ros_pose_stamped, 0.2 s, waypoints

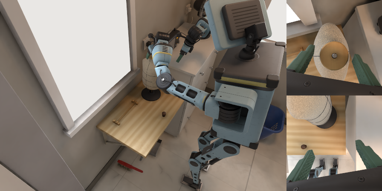R 430 -181 1110, 33 6 -94, 17 -98 0, 84. L 598 -91 1112, 41 -23 -88, -50 -87 -1, 78. Base. Camera 62 888 1865, 37 -59 -72, -85 -53 0
right_pose: {position: {x: 0.4302, y: -0.1815, z: 1.1101}, orientation: {x: -0.981, y: -0.086, z: -0.172, w: 0.014}}
right_gripper: {position: 0.0838}
left_pose: {position: {x: 0.5980, y: -0.0909, z: 1.1123}, orientation: {x: 0.938, y: -0.250, z: 0.234, w: 0.058}}
left_gripper: {position: 0.0775}
base: {forward: 0.0000, left: 0.0000, turn_left: 0.000}

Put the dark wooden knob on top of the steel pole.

right_pose: {position: {x: 0.4280, y: -0.1592, z: 1.0801}, orientation: {x: -0.969, y: -0.198, z: -0.148, w: 0.004}}
right_gripper: {position: 0.0788}
left_pose: {position: {x: 0.5874, y: -0.0740, z: 1.1423}, orientation: {x: 0.936, y: -0.251, z: 0.238, w: 0.061}}
base: {forward: -0.0004, left: -0.0003, turn_left: -0.001}
